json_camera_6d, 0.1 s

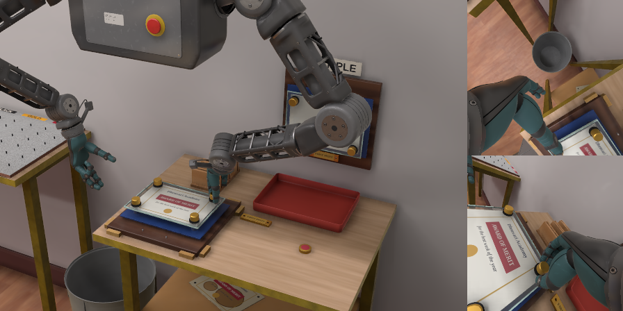R -52 111 1803, -1 88 47, -12 -47 87, 27, tips 15 25 124, 24 68 125, 6 68 125, -10 40 66. L -373 49 1864, 78 62 -8, 47 -66 -59, 96, tips 15 12 123, 24 -106 124, 6 -106 125, -10 -41 66. Base. Camera 1025, 1 -88 -47
{"right": {"position": [-0.052, 0.111, 1.803], "rotation": [-0.992, 0.046, -0.115, -0.123, -0.472, 0.873], "gripper": 0.027, "thumb": [0.015, 0.025, 0.124], "index": [0.024, 0.068, 0.125], "middle": [0.006, 0.068, 0.125], "ring": [-0.010, 0.040, 0.066]}, "left": {"position": [-0.373, 0.049, 1.864], "rotation": [0.422, -0.423, 0.802, 0.466, -0.658, -0.592], "gripper": 0.096, "thumb": [0.015, 0.012, 0.123], "index": [0.024, -0.106, 0.124], "middle": [0.006, -0.106, 0.125], "ring": [-0.010, -0.041, 0.066]}, "base": [0.000, 0.000, 0.000]}

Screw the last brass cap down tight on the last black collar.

{"right": {"position": [-0.054, 0.109, 1.806], "rotation": [-0.992, 0.046, -0.115, -0.123, -0.473, 0.873], "gripper": 0.030, "thumb": [0.015, 0.023, 0.124], "index": [0.024, 0.070, 0.125], "middle": [0.006, 0.070, 0.125], "ring": [-0.010, 0.040, 0.065]}, "left": {"position": [-0.373, 0.049, 1.864], "rotation": [0.422, -0.423, 0.802, 0.466, -0.658, -0.592], "gripper": 0.096, "thumb": [0.015, 0.012, 0.123], "index": [0.024, -0.106, 0.125], "middle": [0.006, -0.106, 0.125], "ring": [-0.010, -0.040, 0.065]}, "base": [0.000, 0.000, 0.000]}
